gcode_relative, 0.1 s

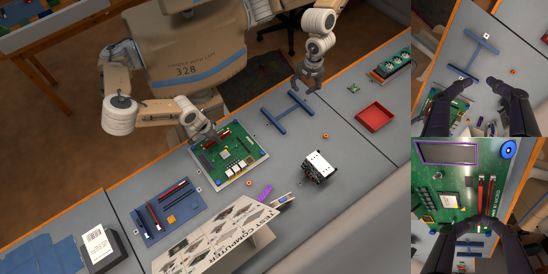R 295 -35 872, -6 34 -94, -98 -18 -1, 0, tips 0 -4 144, 0 7 146. L 309 329 991, 0 0 -100, 71 71 0, 24, tips 0 21 146, 0 -20 146. Base. Camera 794 -204 1866, -46 11 -88, 39 92 -8

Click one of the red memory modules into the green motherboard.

T1 G91 G1 X0.3 Y0.7 Z4.2
T2 G91 G1 X0.5 Y0.2 Z-0.3
